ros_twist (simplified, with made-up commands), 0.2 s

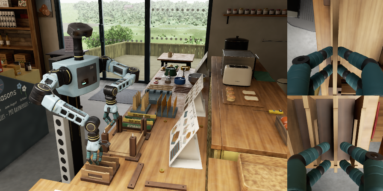R 477 -383 875, 0 0 -100, 26 -97 0, 16, tips 19 -16 131, 19 16 131, -19 16 131, -19 -16 131. L 362 -79 945, -3 0 -100, 97 26 -2, 1, tips 19 9 130, 19 -8 131, -19 -9 131, -19 9 130. Base. Camera 1259 -1248 1676, -46 82 -35, 87 49 0

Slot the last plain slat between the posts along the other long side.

right_twist: {linear: {x: 0.000, y: 0.000, z: 0.000}, angular: {x: 0.00, y: 0.00, z: 0.00}}
right_gripper: {position: 0.017}
right_thumb: {thumb_x: 0.000, thumb_y: 0.000, thumb_z: 0.000}
right_index: {index_x: 0.000, index_y: 0.000, index_z: 0.000}
right_middle: {middle_x: 0.000, middle_y: 0.000, middle_z: 0.000}
right_ring: {ring_x: 0.000, ring_y: 0.000, ring_z: 0.000}
left_twist: {linear: {x: 0.002, y: 0.001, z: -0.068}, angular: {x: 0.00, y: 0.00, z: 0.00}}
left_gripper: {position: 0.000}
left_thumb: {thumb_x: 0.000, thumb_y: 0.000, thumb_z: 0.000}
left_index: {index_x: 0.000, index_y: 0.000, index_z: 0.000}
left_middle: {middle_x: 0.000, middle_y: 0.000, middle_z: 0.000}
left_ring: {ring_x: 0.000, ring_y: 0.000, ring_z: 0.000}
cmd_vel: {linear: {x: 0.000, y: 0.000}, angular: {z: 0.00}}
